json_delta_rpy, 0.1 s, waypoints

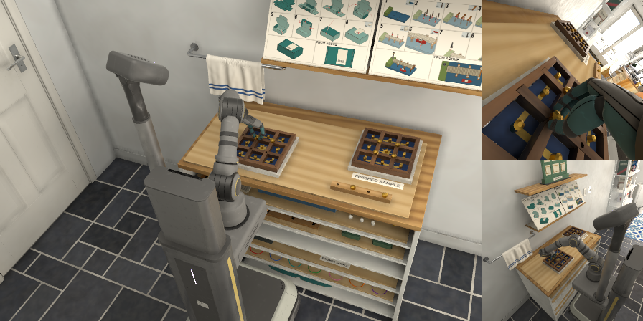R 498 79 66, 1 -5 -100, 1 -100 5, 15, tips 13 24 105, 18 51 105, 3 51 105. Base. Camera -837 -626 1341, 63 38 -68, 43 -90 -11

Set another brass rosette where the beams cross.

{"arm": {"position": {"x": -0.1, "y": 0.0, "z": -0.3}, "rotation": {"roll": -0.2, "pitch": -0.4, "yaw": 0.0}, "grip": 0.00, "thumb": {"thumb_x": 0.1, "thumb_y": 5.1, "thumb_z": -1.0}, "index": {"index_x": -0.2, "index_y": -2.3, "index_z": -0.7}, "middle": {"middle_x": 0.5, "middle_y": -2.7, "middle_z": -1.2}}, "base": {"forward": 0.0, "left": 0.7, "turn_left": 0.0}}
